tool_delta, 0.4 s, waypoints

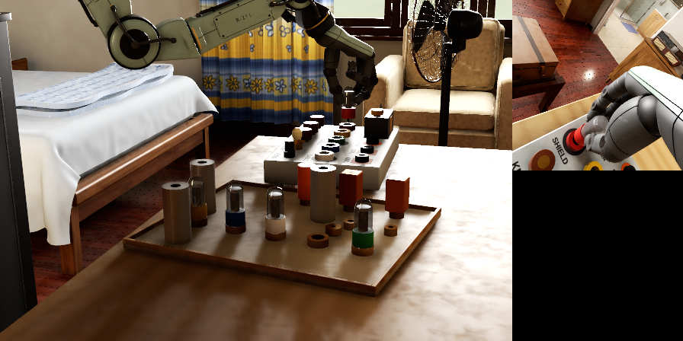R 195 310 1617, 2 100 1, 96 -2 27, 17, tips 19 38 148, 31 75 150, 7 72 150, -14 52 68. Camera 433, -1 28 96, 100 2 0

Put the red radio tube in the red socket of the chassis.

R499498508498502500485t503530489i498485495m500485493r500500500
